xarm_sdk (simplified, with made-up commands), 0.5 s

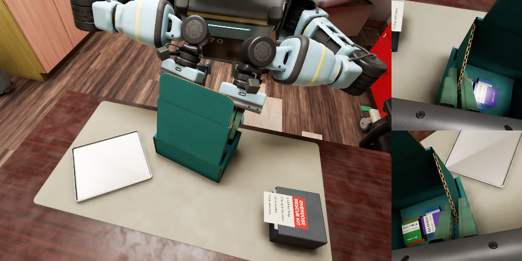R 549 -109 155, 57 -22 -79, -40 -92 -3, 7. L 606 65 153, 60 -13 -79, -19 -98 2, 2. Base. Camera 983 32 626, -61 -9 -79, -19 98 3
right.set_servo_cartesian([548.7, -109.3, 154.8, -177.6, -37.5, -25.2])
right.set_gripper_position(56)
left.set_servo_cartesian([605.9, 65.4, 153.5, 178.9, -37.7, -10.3])
left.set_gripper_position(19)
base.move(0.0, 0.0, 0.0)

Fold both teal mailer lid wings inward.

right.set_servo_cartesian([531.2, -103.1, 129.6, -173.3, -55.4, -28.2])
right.set_gripper_position(33)
left.set_servo_cartesian([588.5, 70.5, 127.1, 175.7, -55.5, -8.5])
left.set_gripper_position(34)
base.move(0.0, -0.1, 0.0)
